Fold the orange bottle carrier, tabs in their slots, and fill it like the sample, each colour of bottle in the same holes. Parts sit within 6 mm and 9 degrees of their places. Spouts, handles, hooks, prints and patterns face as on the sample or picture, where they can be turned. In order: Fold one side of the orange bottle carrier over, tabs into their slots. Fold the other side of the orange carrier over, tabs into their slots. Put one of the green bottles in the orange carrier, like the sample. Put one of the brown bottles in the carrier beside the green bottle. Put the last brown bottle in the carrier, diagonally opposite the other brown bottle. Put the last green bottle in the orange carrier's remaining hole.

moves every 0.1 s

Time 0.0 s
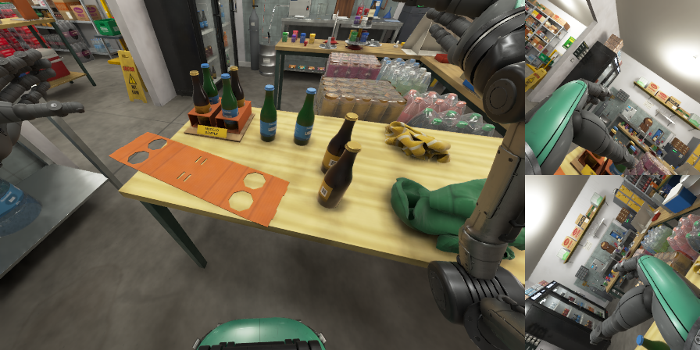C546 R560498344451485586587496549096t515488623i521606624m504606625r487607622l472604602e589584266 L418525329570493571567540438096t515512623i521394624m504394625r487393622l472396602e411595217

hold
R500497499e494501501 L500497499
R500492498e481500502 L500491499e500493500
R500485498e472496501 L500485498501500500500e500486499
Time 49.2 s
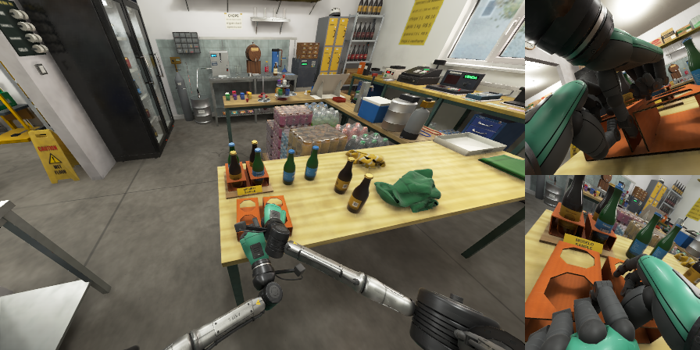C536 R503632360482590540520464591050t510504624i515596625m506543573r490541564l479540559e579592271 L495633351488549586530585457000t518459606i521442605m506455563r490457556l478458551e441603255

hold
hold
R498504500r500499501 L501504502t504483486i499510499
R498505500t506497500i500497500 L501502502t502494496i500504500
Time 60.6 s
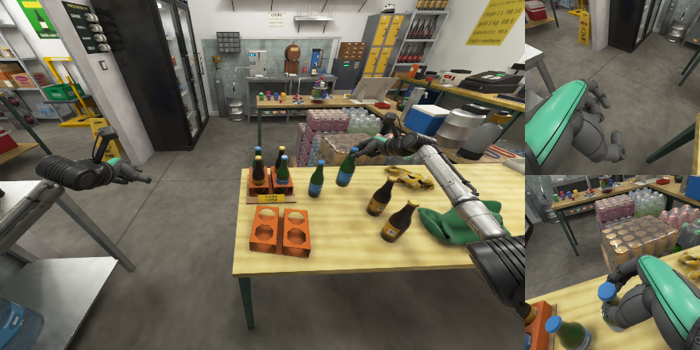C536 R592585404441571538555500584023t513528624i525563626m506567624r490541557l478541551e601567280 L408583365542577549576500435025t517481606i517425607m506456574r490460566l479461559e385574247

R469487463500512501500
R464494459500513501500
R460496460501513500500t508534486r499502499
R457496464501513500500
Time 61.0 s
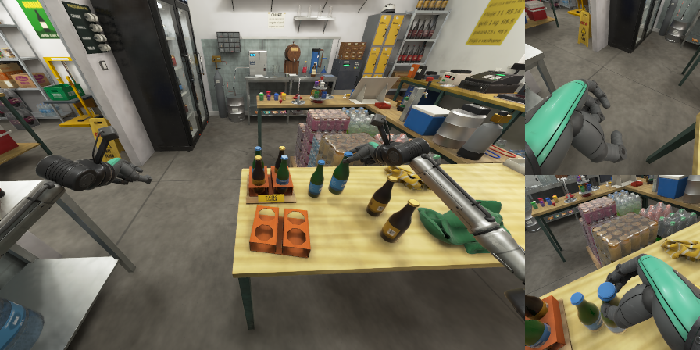C536 R578583388450571549570499572023t514527624i525563626m506567624r490542556l478542551e607573267 L408584365542577549576500435025t517481606i517425607m506456574r490460566l479461559e385574247

R452497471500513501500
R448497477500513501500
R446497482500513500500
R446497484500513500500e465516521
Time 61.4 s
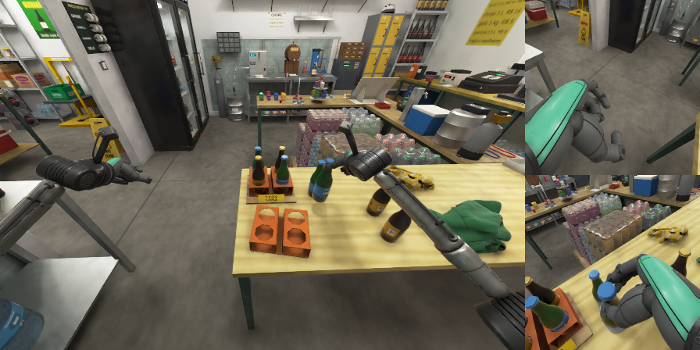C536 R557583377460571558582500557023t514527624i525563626m506567624r489543556l478542551e599582268 L408584365542577549576500435025t517481606i517425607m506456574r490460566l479461559e385574247

R446497485500514501500e460513523
R445497484500514501500e455512524
R445497484500513500500e451509523
R445497484500513500500t508534485i495479491m500487494e449505521
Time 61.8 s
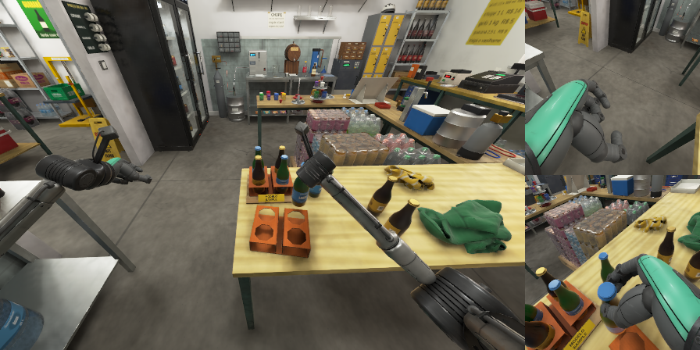C536 R537582372471571565591500541023t514527624i525563626m506567624r489543556l478542551e580587278 L408583365541577549576500435025t517481606i517425607m506456574r490460566l479461559e385574247

R446497484500513500500e448501519
R450498485500512500500e450498515
R457500487500510500500e456497511
R465502489500509500500e463496507
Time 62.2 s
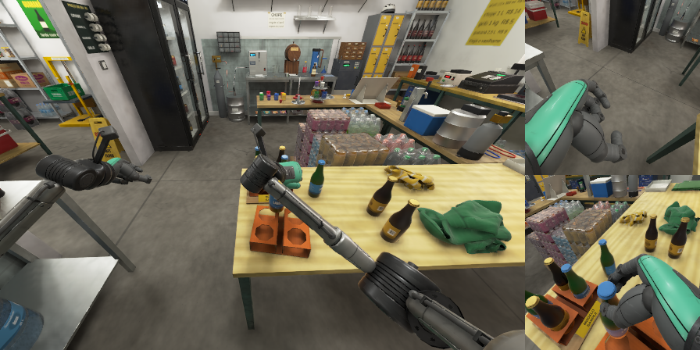C536 R514582366485570569598500521023t516528624i523564626m506566624r489543556l478542551e560586285 L409583365542577549576500435025t517481606i517425607m506456574r490460566l479461559e386574247

R474508491500507500500
R483508494500505500500
hold
R499500499t505534486m499488496
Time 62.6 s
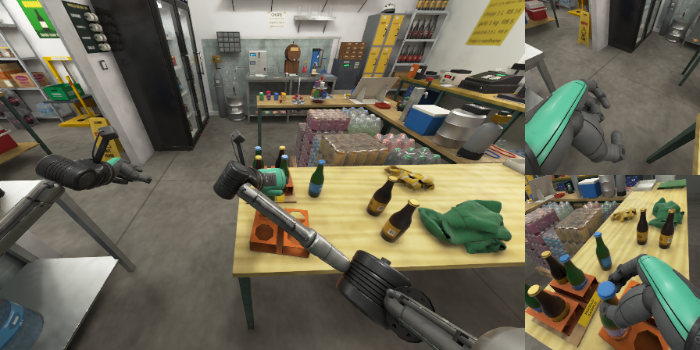C536 R506585363491571570599500513023t517528624i523565626m506566624r489543556l478542551e551586285 L409583365542577549576500435025t517481606i517425607m506456574r490460566l479461559e386574247

hold
hold
R500498499
hold
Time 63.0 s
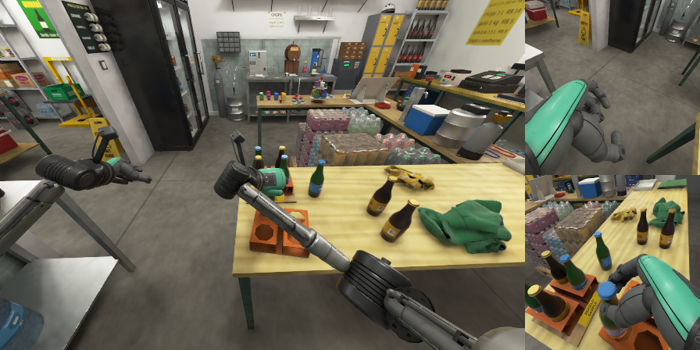C536 R506585363491571570599500513023t516528624i523565626m505566624r489543556l478542551e551586285 L408583365542577549576500435025t517481606i517425607m506456574r490460566l479461559e385574247

R500498498
hold
hold
R500498499
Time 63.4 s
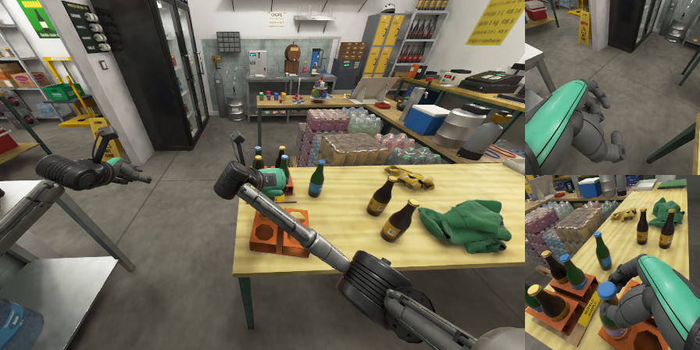C536 R506585363491571570599500513023t516528624i523565626m505566624r489543556l478542551e551586285 L408583365542577549576500435025t517481606i517425607m506456574r490460566l479461559e385574247

Rt505533486i498477491
hold
R501498498500499500500
R503499497500497500500
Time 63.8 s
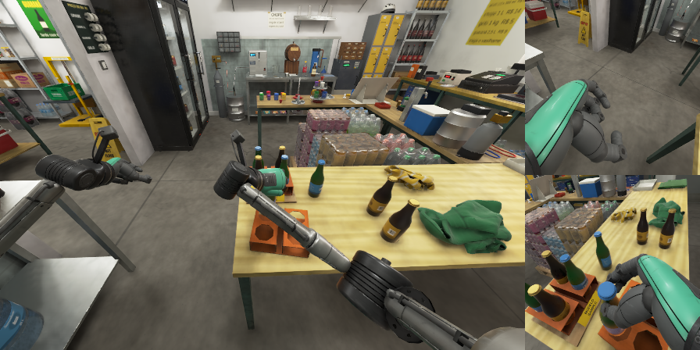C536 R506585363490571570599500514022t515528624i525564626m506567625r489543556l478542551e551586285 L408583365542577549576500435025t517481606i517425607m506456574r490460566l479461559e386574247

R504500497500496500500
R503501497500497500500
R501502498501498500500
R500505499
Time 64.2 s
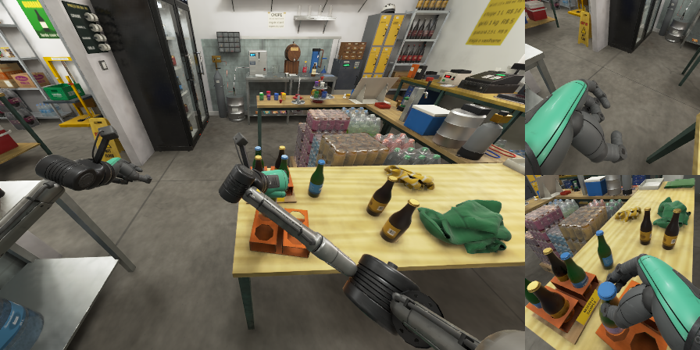C536 R507586362487571569598500519022t515528624i525564626m506567625r489543556l478542551e554587284 L408583365542577549576500435025t517481606i517425607m506456574r490460566l479461559e385574247

R500506499
R500507499
R501506499
R501504499499500500500
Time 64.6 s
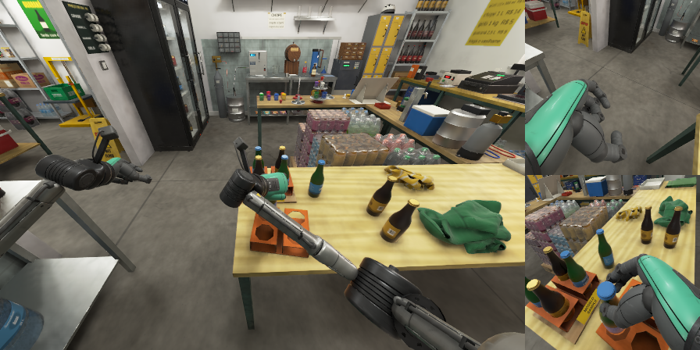C536 R507588362487570570598500519022t516527624i526564626m506567625r489543556l478542551e555588283 L408583365542577549576500435025t517481606i517425607m506456574r490460566l479461559e386574247

R501504500
hold
hold
R501501500i494477490m500487494
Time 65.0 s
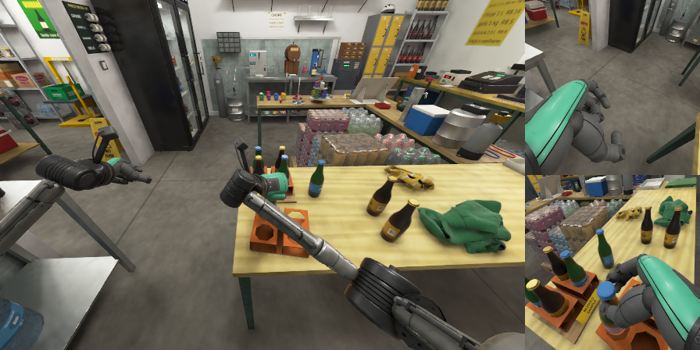C536 R507588362487570570598500519023t516527624i526564626m506567625r489543556l478542551e555588283 L408583365542577549576500435025t517481606i517425607m506456574r490460566l479461559e386574247

R501497500
R498495499499501500500
R496494497500502501500
R494496495500503501500
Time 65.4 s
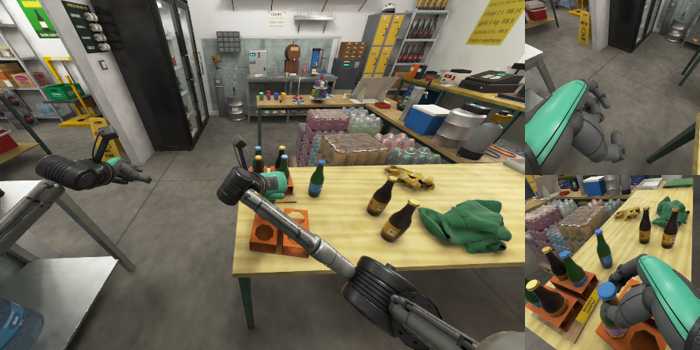C537 R506587361488571570599500517023t515527624i522564626m506566624r489543556l478542551e553588283 L408583365542577549576500435025t517481606i517425607m506456574r490460566l479461559e385574247

R493499494500504500500
R493501494e488502496
R495501495500502500500e488505493
R497501496500502500500
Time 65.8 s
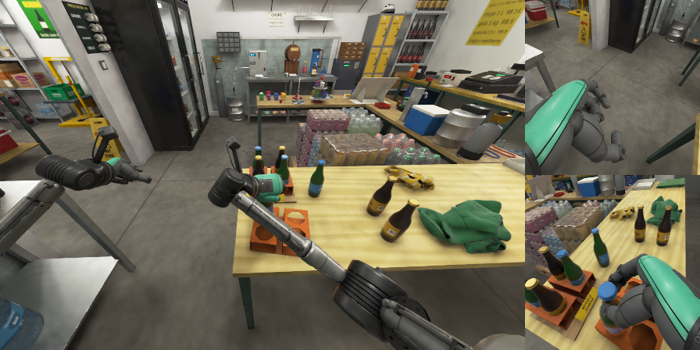C536 R503587360491571570599500513023t515527624i522564626m506566624r489543556l478542551e548589282 L408583365542577549576500435025t517481606i517425607m506456574r490460566l479461559e386574247

hold
hold
hold
R500498500
R501495501e497501498
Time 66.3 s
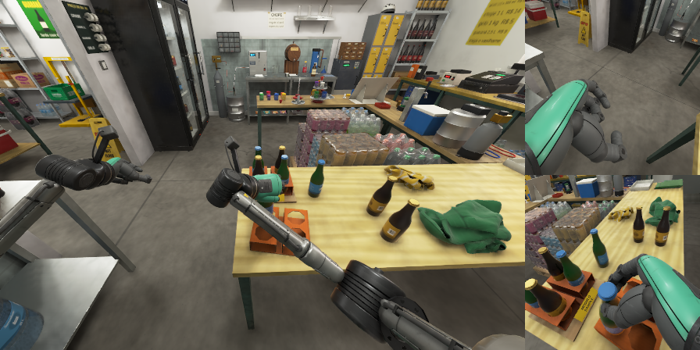C536 R503587359492571570599499512023t514527624i522564626m506566624r489543556l478542551e547589282 L408583365542577549576500435025t517481606i517425607m506456574r490460566l479461559e385574247

R503495502500499501500
R505496503501498501500
R506498504501498500500
R506499503
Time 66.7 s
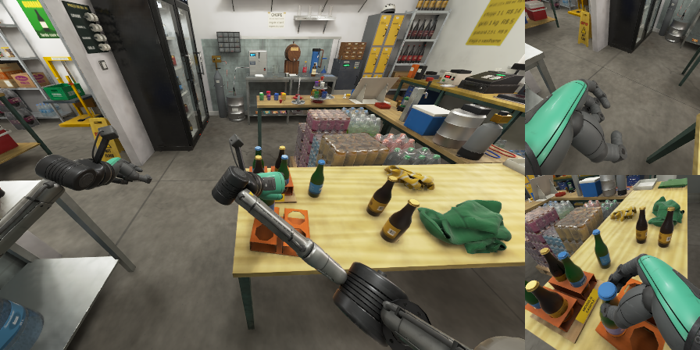C536 R505587361490571570599500514023t515527624i522564626m506566624r489543556l478542551e548589281 L408583365542577549576500435025t517481606i517425607m506456574r490460566l479461559e385574247

R503499501500499500500
hold
hold
R501498500
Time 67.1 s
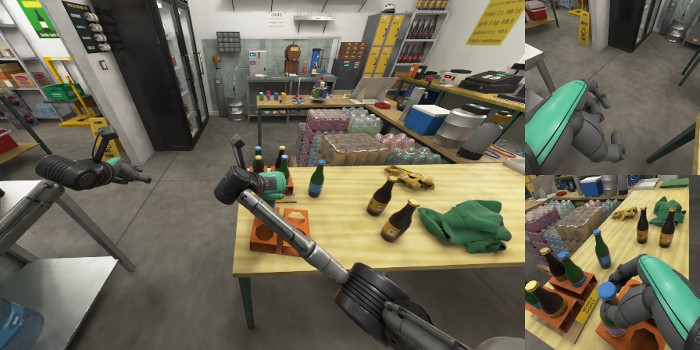C536 R506587361489571570599500515023t515527624i522564626m506566624r489543556l478542551e549590281 L408583365542577549576500435025t517481606i517425607m506456574r490460566l479461559e386574247

R502497501
R502496502500499500500
R502497501
R501501500
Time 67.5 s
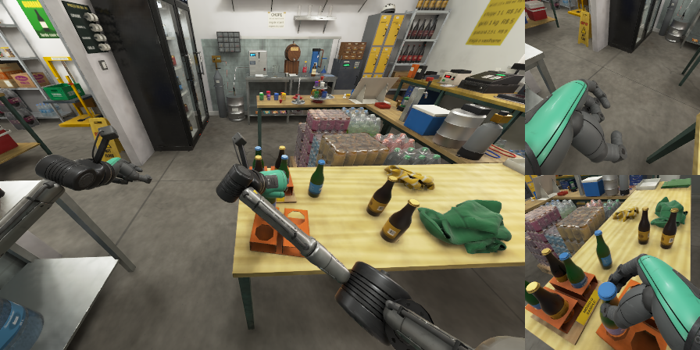C536 R506586362489571570599500516023t515527624i522564626m506566624r489543556l478542551e550589281 L408583365542577549576500435025t517481606i517425607m506456574r490460566l479461559e385574247

R500505500
R500506499
R500505499t505533487m500488496
R500503499
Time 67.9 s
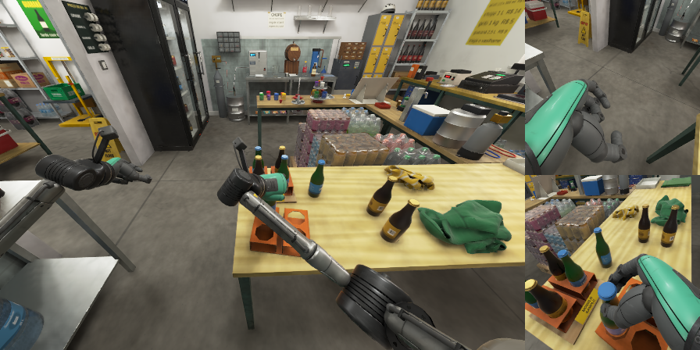C536 R506589362489571570599500516023t514527624i522564626m506566624r489543556l478542551e550590280 L408583365542577549576500435025t517481606i517425607m506456574r490460566l479461559e385574247

hold
hold
hold
R500507500
R500517500
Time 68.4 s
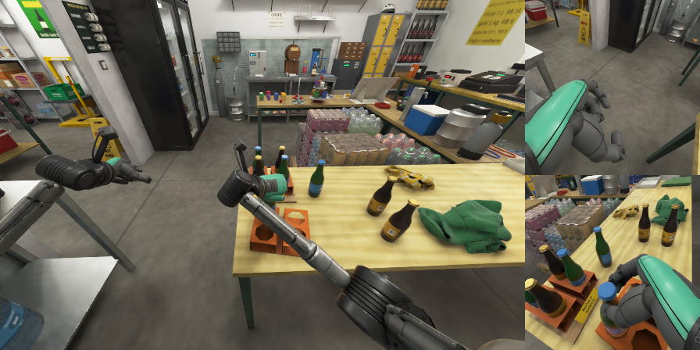C536 R506591362489571570599500516023t514527624i522564626m506566624r489543556l478542551e550591279 L408583365542577549576500435025t517481606i517425607m506456574r490460566l479461559e386574247

R501521500500501499500
R500519500
R500515500
R500511500499500500500
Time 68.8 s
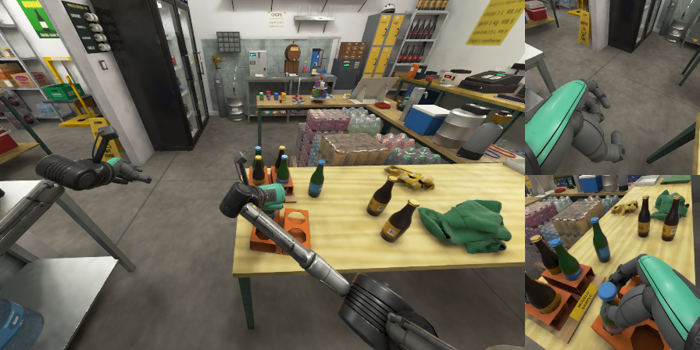C536 R506600363490571570599499515023t514527624i522564626m506566624r489543556l478542551e550593277 L408583365542577549576500435025t517481606i517425607m506456574r490460566l479461559e385574247

R501505499
R500501499
R500501499
hold
R500502500t504526491i499482493m500491496
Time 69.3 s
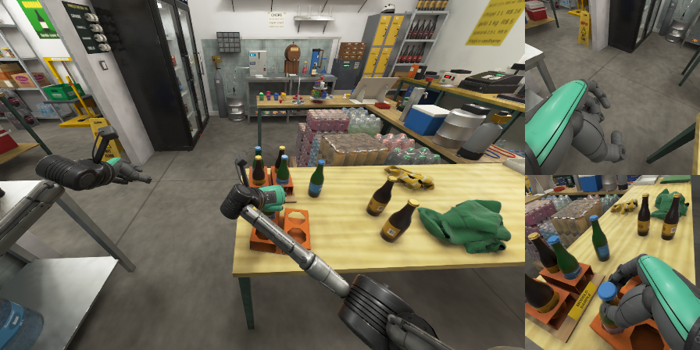C536 R506601363490572569599499515023t514527624i522564626m506566624r489543556l478542551e550593277 L408583365542577549576500435025t517481606i517425607m506456574r490460566l479461559e385574247

R500501500t501509498i500494498m500497499
R500500499t500499500i499501500m500501500
Rt499499500i499501500
Rt499499500i499501500m500502500
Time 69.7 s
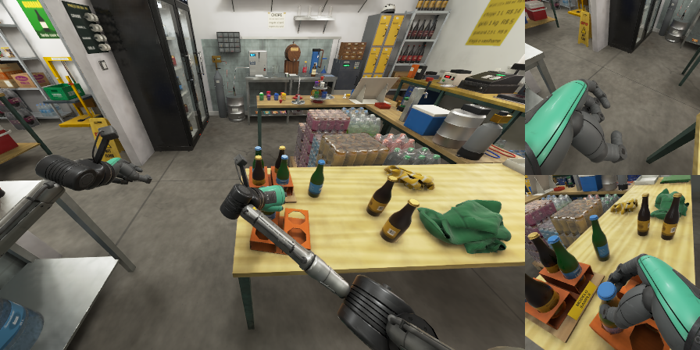C536 R506601363490572569599499515027t515525624i523566626m506568624r489543556l478542551e550593276 L408583365542577549576500435025t517481606i517425607m506456574r490460566l479461559e385574247

Rt500498500i499502500m500502500
R500498499t500494499i499507499m500506500r500499501l500499501
R501490495t500490500i500512499m500511501e504498503
R504481489t500487500i501515499m500516501r500498506l501498505
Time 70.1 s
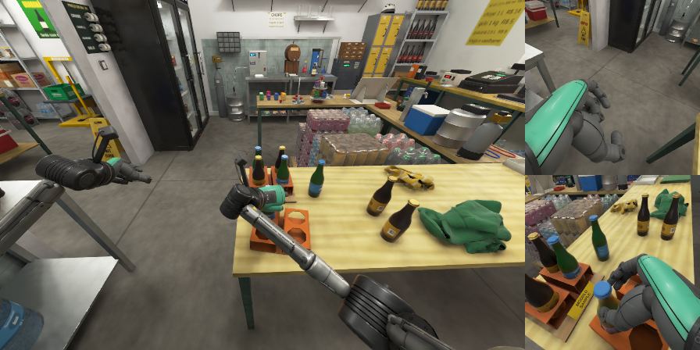C536 R506600362490572569599499515039t514519624i522573625m506574625r490542557l478541552e551593277 L408583365542577549576500435025t517481606i517425607m506456574r490460566l479461559e386574247

R510472485500498500500i501510500m500510500r500499504l501499504
R518466484500496500500m500504500r501498504
R532467489500495500500i501501500m500499500r500499505l501499503
R543473495500495500500
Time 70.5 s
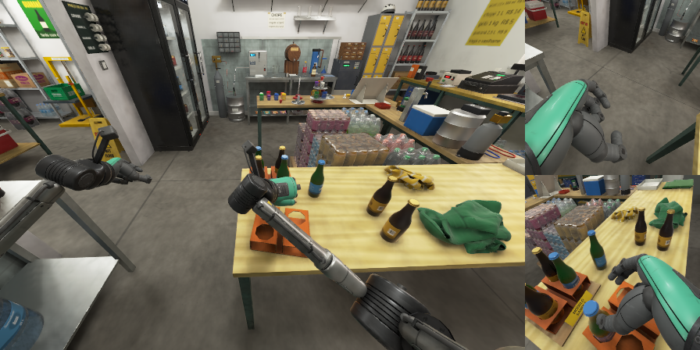C536 R514587356486572568598500520058t514510624i523583625m506584625r490540563l479539556e558593277 L409583365542577549576500435025t517481606i517425607m506456574r490460566l479461559e386574247

R550480502500494500500e534504488
R553487506501494500500l500500502
R554492507501494500500r500500501
R554494508500494500500
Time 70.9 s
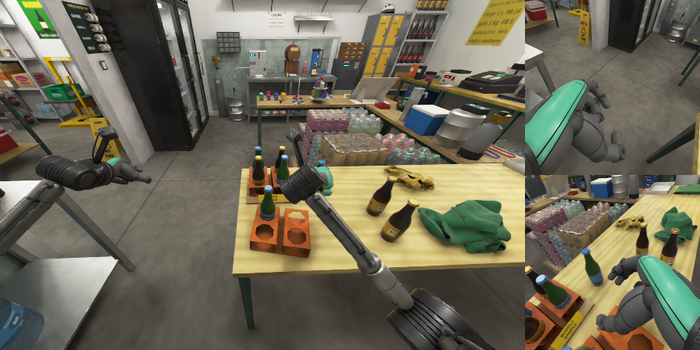C536 R536580357480571567596500529058t514510624i524583625m506583625r490540566l479539559e574595270 L408583365542577549576500435025t517481606i517425607m506456574r490460566l479461559e385574247

R554496508500494500500
R554499508501494500500e540494478
R554501507501494500500e539491476
R555501507500494500500e535490475
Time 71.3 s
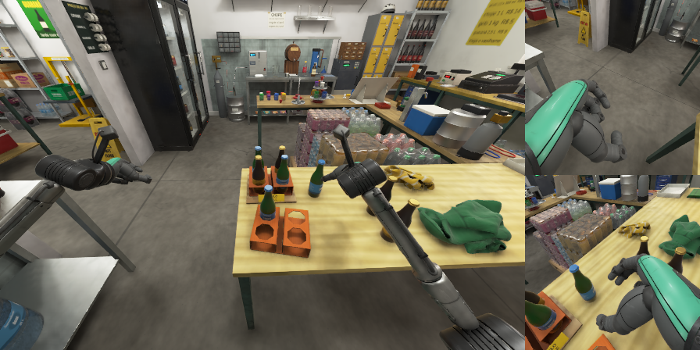C536 R557580360474571565593500537058t514510624i524583625m506583625r490540566l479539559e591592260 L408583365542577549576500435025t517481606i517425607m506456574r490460566l479461559e385574247

R555501507500494500500e530489476
R554502508501494500500e527488477
R554502508501494500500e524487479
R554502508500494500500e521487482
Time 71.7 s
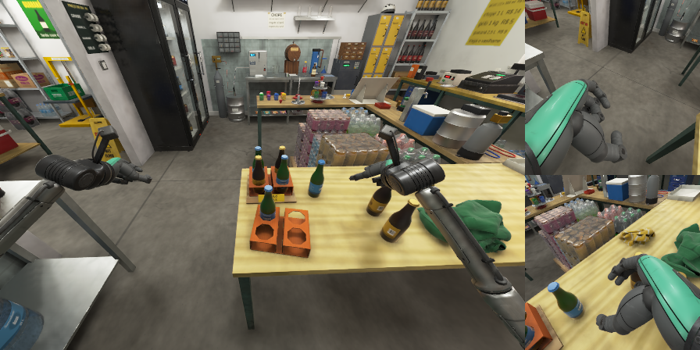C536 R583581364467571562588500547058t514510624i524583625m506583625r490540566l479539559e603587250 L408583365542577549576500435025t517481606i517425607m506456574r490460566l479461559e385574247

R554503507500494500500e518487485
R554505507500495500500e515487488
R554507507500495500500e513487491
R552508508501494500500e512488495
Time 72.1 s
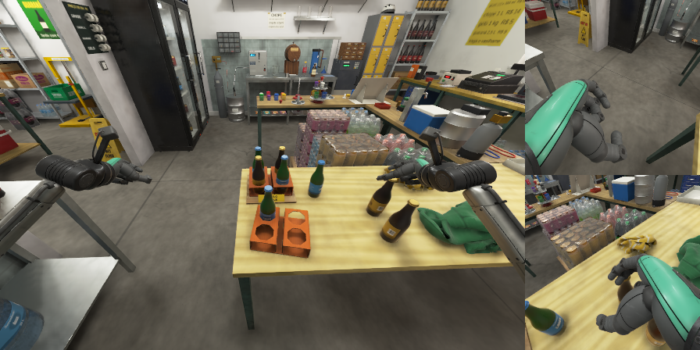C536 R606583367461571559584500555058t514510624i524583625m506583625r490540566l479539559e610581245 L408583365542577549576500435025t517481606i517425607m506456574r490460566l479461559e385574247

R547508507501495500500e511489498
R541507506500496500500
R534505505500496500500
R526505503500497500500
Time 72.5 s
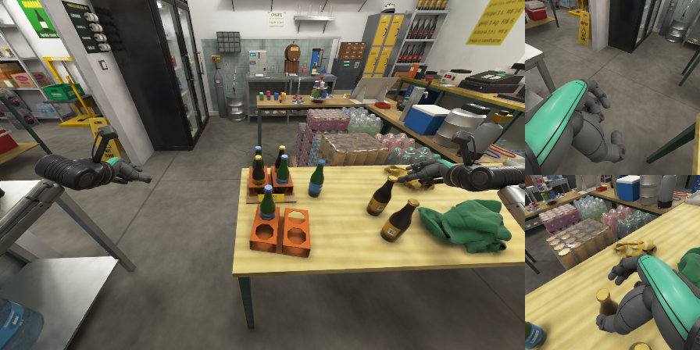C536 R624586369456571556579500561058t514510624i524583625m506583625r490540566l479539559e614576245 L408583365542577549576500435025t517481606i517425607m506456574r490460566l479461559e385574247

R514503501
hold
R500500500
hold
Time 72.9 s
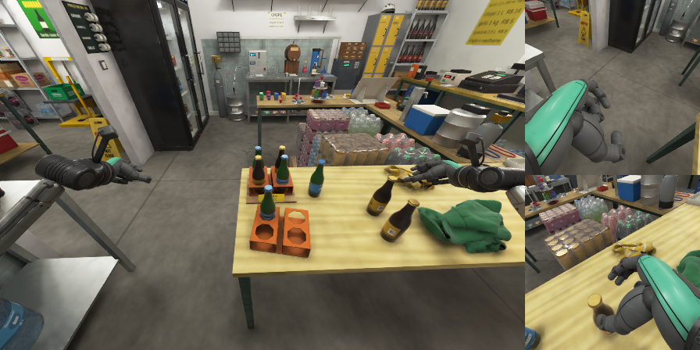C536 R628587369456571555579500562058t514510624i524583625m506583625r490540566l479539559e614575246 L408583365542577549576500435025t517481606i517425607m506456574r490460566l479461559e385574247

hold
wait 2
R499500501
hold
R500500500
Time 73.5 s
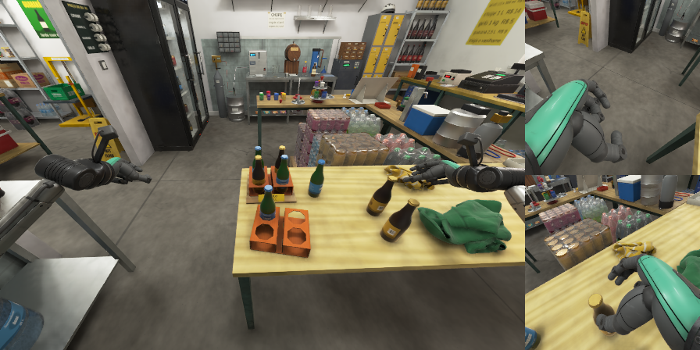C536 R628587370456571555579500562058t514510624i524583625m506583625r490540566l479539559e614575246 L408583365542577549576500435025t517481606i517425607m506456574r490460566l479461559e385574247

hold
hold
R497510504t501506500i500495500m500495500
R493520509
R491524512t500505500i500495500m500495500
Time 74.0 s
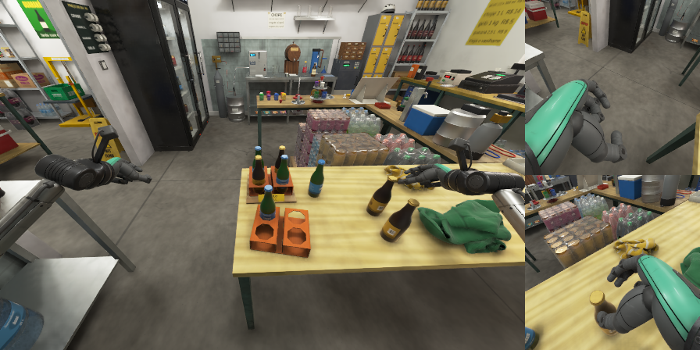C536 R626591371456571555579500562050t515514624i524580625m506579625r490540566l479539559e613577247 L408583365542577549576500435025t517481606i517425607m506456574r490460566l479461559e385574247

R491523512t500504500i500495500m500495500
R492521510t500504500i500495500m500495500
R493517508t500504500i500496500m500495500
R495513506t500503500i500496500m500495500
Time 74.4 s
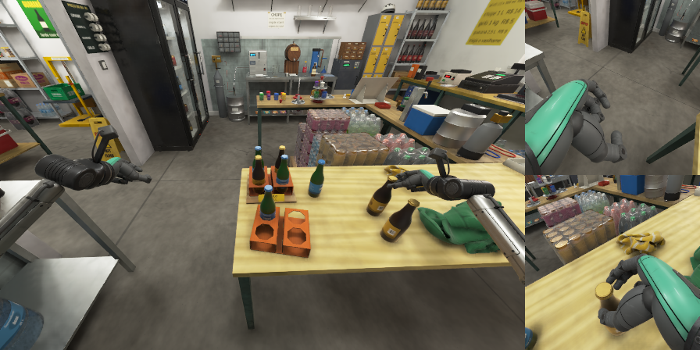C536 R623601376456571555578500562039t515519624i524574625m506573625r490540566l479539559e609580251 L408583365542577549576500435025t517481606i517425607m506456574r490460566l479461559e385574247

R496509505t500504500i500496500m500495500
R498505503i500496500m500495500
R499502501t500504500i500496500m501500500
Rt500504500i500496500m500501500
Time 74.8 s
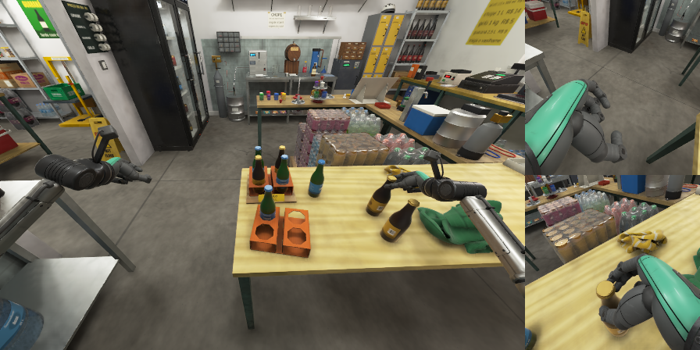C536 R622603378456571555579500562031t515522624i524569625m506569625r490540566l479539559e608581252 L408583365542577549576500435025t517481606i517425607m506456574r490460566l479461559e385574247

Rt500504500i500496500
Rt500504500i500496500
Rt500504500i500501500
Rt500506499i499497499m500497499
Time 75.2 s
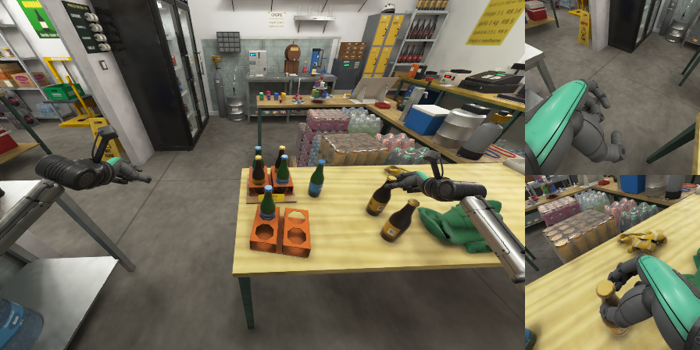C536 R622603377456571556579500562028t515526624i524567626m506570625r490540566l479539559e608581252 L408583365542577549576500435025t517481606i517425607m506456574r490460566l479461559e385574247

Rt502519494i498490497m500490497r500500498l500501498
Rt503531488i498483495m500484494r500500497l501500497
Rt503525491i498486496m500488496r500500497l501501497
Rt502522492m499489496r500500497l501501497
